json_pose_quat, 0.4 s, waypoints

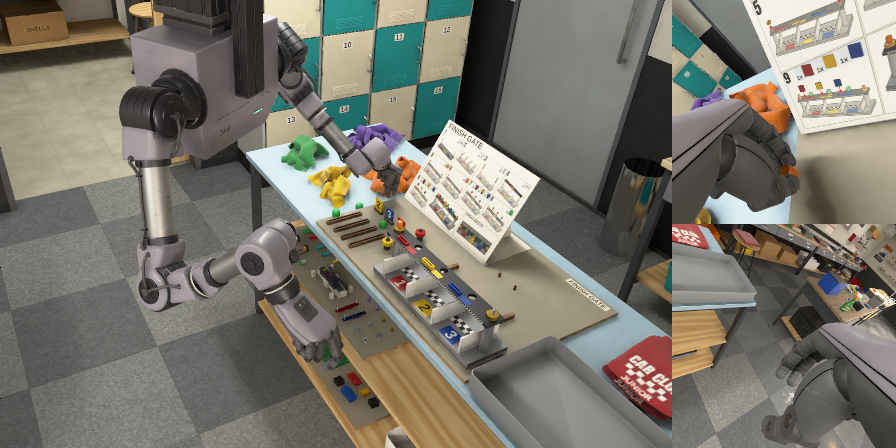R 481 -330 324, 0 0 -100, 100 0 0, 43, tips 15 18 124, 23 76 125, 5 76 125, -11 40 65, -27 38 59. L 177 660 56, 0 0 -100, -1 -100 0, 7, tips 15 -36 124, 21 -58 125, 5 -56 125, -12 -41 58, -27 -38 53. Base. Camera 907 -1070 1203, -39 73 -57, 87 50 4
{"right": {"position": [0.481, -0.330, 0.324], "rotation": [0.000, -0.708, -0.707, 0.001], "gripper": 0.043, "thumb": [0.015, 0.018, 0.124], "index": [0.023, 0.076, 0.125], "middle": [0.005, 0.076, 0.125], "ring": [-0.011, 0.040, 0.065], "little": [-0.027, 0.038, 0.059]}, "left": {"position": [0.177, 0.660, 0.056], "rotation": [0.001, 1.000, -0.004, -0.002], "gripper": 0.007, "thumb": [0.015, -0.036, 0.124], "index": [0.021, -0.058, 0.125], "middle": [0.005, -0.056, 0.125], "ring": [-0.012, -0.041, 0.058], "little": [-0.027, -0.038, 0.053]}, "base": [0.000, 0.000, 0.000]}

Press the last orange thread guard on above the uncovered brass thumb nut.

{"right": {"position": [0.481, -0.331, 0.324], "rotation": [0.001, -0.709, -0.705, 0.000], "ring": [-0.012, 0.040, 0.065]}, "left": {"position": [0.177, 0.661, 0.098], "gripper": 0.000, "thumb": [0.018, -0.060, 0.114], "index": [0.020, -0.045, 0.120], "middle": [0.005, -0.044, 0.118], "ring": [-0.012, -0.043, 0.056], "little": [-0.027, -0.039, 0.051]}}
